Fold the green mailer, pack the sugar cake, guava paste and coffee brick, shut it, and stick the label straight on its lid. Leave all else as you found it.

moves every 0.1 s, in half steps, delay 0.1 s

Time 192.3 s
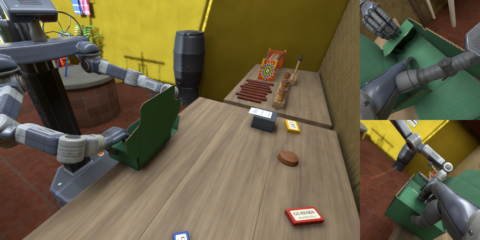C532 R438620389518591538536458583045t516512624i521571626m504573626r488564622l472566609e351589369 L472638427511599511556485582096t622499531i527356596m508347603r482355597l459377586e431584495

R496520495497500505500r500497500l500498500 L501520507518496493500m489502501l503496494
R496522495497500505500t499504500i500493499 L501520504515496493500m487505504l501496494
Lm486510510l499500499
Rt500502499 Li500501501m486513513r501501501l499501502
Ri500494499m500495499 Li500502502m486511512r501501502l500504506
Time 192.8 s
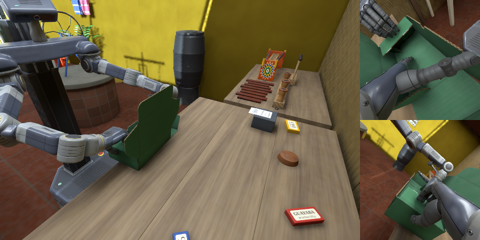C532 R437620389518591538536458583044t515513625i521570626m504572626r488564622l472563609e351589369 L472639429512598515555481581096t622499531i527356596m504342596r482355597l461373580e431583493

Rr500498499 Li500502503m487510511r502501502
R496520495501500502500t500501500i500498499m500499499r500503500l500505501 Lr502501502
R496518495507500499500t499500500i500506499m500505499r500512500l500513501 Li501501502m490511512l499500500
R496514495510500500500t500499500i500511499m500509499r500517500l501515500 Li501501501m491513514l500499499
R499510498509500498500i500510499m500508499l501514499 Li501500499m492515515r499496494
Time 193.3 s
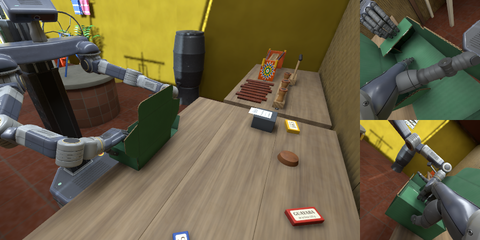C532 R437621389519589542536454581048t515513624i521575626m504576625r487572622l472573610e351590370 L472639428511598514556482581096t622499531i527357598m503343597r483355598l461376584e431584493

R501504502506498498500i500508500m501506500r500508499l500510499 Li501495493m493515515r498495493
Rt500499500i500503500m501504500 Li500495493m494515514r498495493
Ri500500501 Li500495493m494515515r499497496
Ri500499500m500501501 Li500496494m494515515r500500499
Rm500499501 Li500497496r500501502
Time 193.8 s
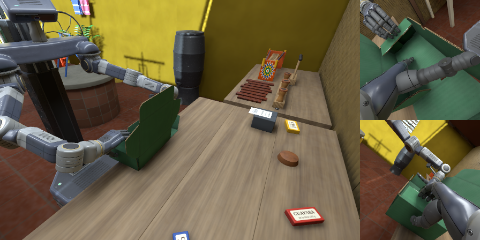C532 R437621389520587545535451580058t515511624i521583626m505585625r487583621l472585609e351591370 L472638428511598513556483581096t622499531i527355596m505345600r482352593l462375584e431584493

Rm500498500 Li500498498r501503504
R500504500494500502500i500495500m500492500r500495500l500495500
R500506500485500507500m499490500 Li500501501
R500508500479500509500i500495500m500495500r500495500l500496500 Li500503503m492515514
R502510499473502512500i500495500m500501499r500495500l500496500
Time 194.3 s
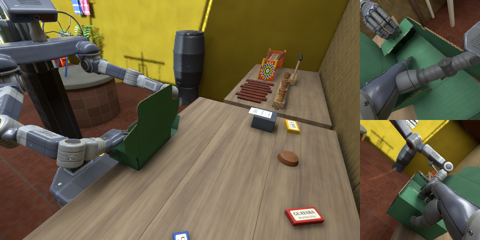C532 R437622389517591539536458583054t515510624i521579625m504581626r487579621l472580609e351590370 L472638428511598513556483581096t622499531i527355595m505345600r483355597l462375584e431584493

R502512499473502512500t500509500m500497499l500496500e504472492 Lm491515515
R500512500476500512500
R500512497482500510500t500506500r500499500
R500510497491500505500 Lm492513513
Lm493511511
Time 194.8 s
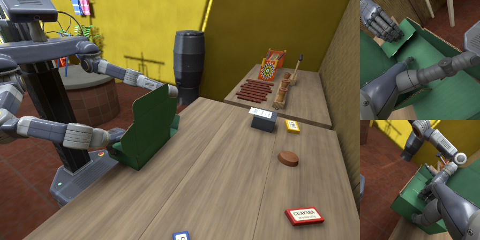C532 R437624388508598519539479590046t515517624i521578626m504580625r487574621l472576609e352584369 L472638428511598513556483581096t622499531i527357597m503344600r483355597l462375584e431584493

Rt500505499i500494499m500495499r500496500l500496500 Lm494510510
Lm495509510
R499504498494500502500i500494499m500496500 Lm496511512
R499506498484500505500 Lm496513514
R500508500478500511500t500504500i500495500m500497500r500499500l500499500 Lm497513514
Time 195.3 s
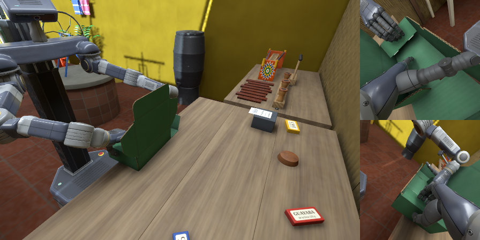C532 R437625388507599515540483590041t515520624i521576625m504577625r487571621l472573609e352584369 L472639428511598514555482581096t622499531i527357597m504343597r483355597l462375584e431584493

R501508502476500512500m500497500 L500518503m497515515
R501514502481498508500
R503526497 Lm496515515
R503536495498496501500
R503540495500494500500t500505500i500496500m500497500r500497500l500497500
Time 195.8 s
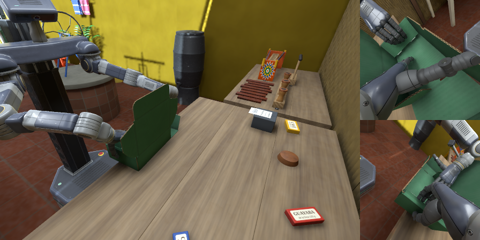C532 R437630387500600500538500592035t515523624i521572625m504573625r487570621l472572609e355581371 L472639428511598514555482582096t622499531i527357597m505344598r483355597l462375584e431584493

R502532496i500495500r500496500 Lm495514515
R500516497t500504499i500495499m500496499l501496500
Rt500506499i500494499m500496500r500497500l501496500 Lm494515515
Rt500506499i500494499m500496500r500497500
Rt500507499i500494499 Lm494515515
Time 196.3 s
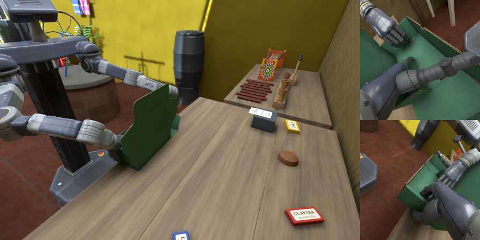C532 R437634387500600500537500593027t516526624i521569625m504568625r487565621l473566609e356583371 L472638428511598514555482582096t622499531i527357597m505344599r483355597l462375584e431584494

Ri499494499m500498499r500498500l500498500
Rt500505499i499496500m500499500r500498500 Lm494515515
Rt500503500i500497500
Rt501514500i501491500m500489499r501484493l503485496
Rt501516499i500483494m501484492r501484493
Ri500484494m501484492r501484492l504486495
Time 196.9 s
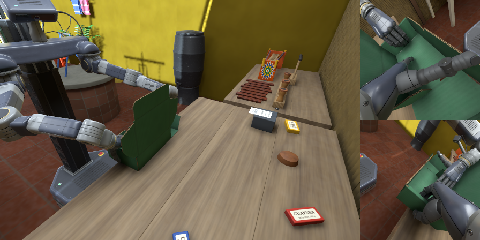C532 R437633387500600500537500593024t515526625i522566626m504564625r487560621l473560609e356583371 L472638428511598514555483582096t622499531i527357597m504344599r483355597l462375584e431584493

Rt501519497i500488495m501484491r502485491l503492495
Rt501521496i500493497m500485490r503485491l504492495 Lm495515515
Ri499495499m500485491r503487492l504492494
Ri499497499m502485490r503489494l504492493 Lm497515515
Lm499515515
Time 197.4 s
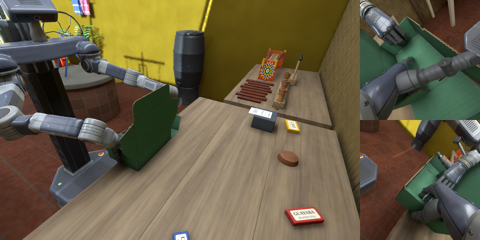C532 R438633388500600500536500593020t516521627i522559623m501555620r486551616l478544602e357583372 L472639428511598514555482582096t622499531i527357597m502344598r483355597l462375584e431584493

Rl501498497 Lm501515515
Ri500494498l500499497 Lm503515515
Rt498524495i500492496l500499497 Lm504514515r499499498
Ri499491496l501498496 Lm504513514r498497495
Rl501497496 Li499500501m504513514r498498496
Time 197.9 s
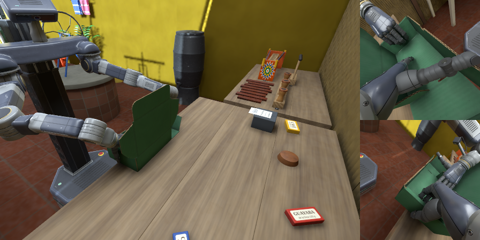C532 R438633388501600500536500593020t518521627i523557623m503554619r489549616l479543598e357583372 L472639427511598514554482582096t622499531i527357596m504343597r483354597l462375584e431584493

Rl501496497 Li498500501m503513514r500501501
Ri499493497l501496499 Li498501502m502513514r501502504
R492508491l500500502 Lm501512514
R493508488l500499502 Li499497496m500512514r501502502
R491506486l500500502 Li500495493m499512514r501500500
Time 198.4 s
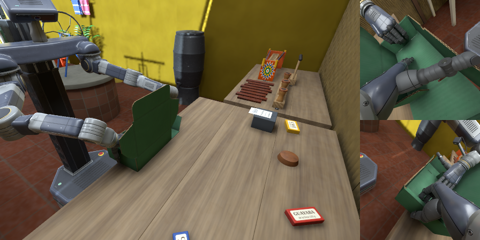C532 R438633388501600500536500593019t518520627i522556622m504553619r489549616l480542598e356583372 L473639427511598515554482582096t622499531i526356596m505342595r482354596l462375584e431584493

R491506486l500499501 Li500495493m499514516r500498497
Rl500498499 Li501499498m498514516r500500499
R494506487l500498497 Li501503503m498514516r500500499
R493506485 Li500505506m498514516r500502502
Li500504505r500502503
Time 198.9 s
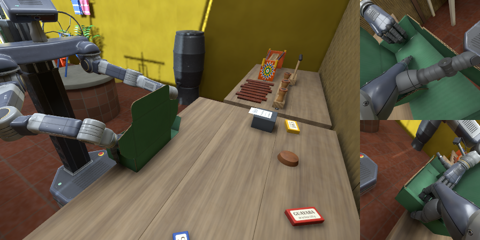C532 R437633387501600500536500593019t518520627i522556622m504553619r489549616l478543600e356583371 L472639427512598515554481582096t622499531i527353592m504340594r482353594l462375584e431584493

R493506485 Lm500514516r500503504
Re496496495 Li500504505r500504505
R493504485 Li500505506m501514516r501505507
R493504485 Li500506507m502514516r501506507
R493504485l501498499 Li500506507m502514516r501506507
